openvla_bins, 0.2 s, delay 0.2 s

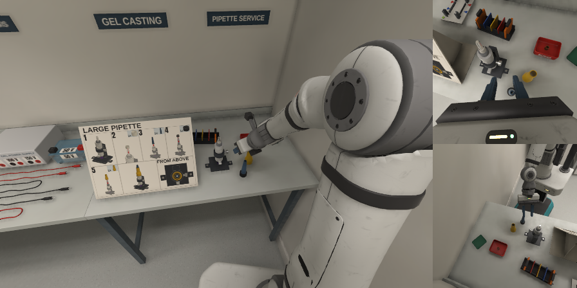R 99 20 742, -30 26 92, 86 -34 37, 35. Camera 670, 0 -74 -67

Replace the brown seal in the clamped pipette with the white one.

132 134 131 128 128 128 80
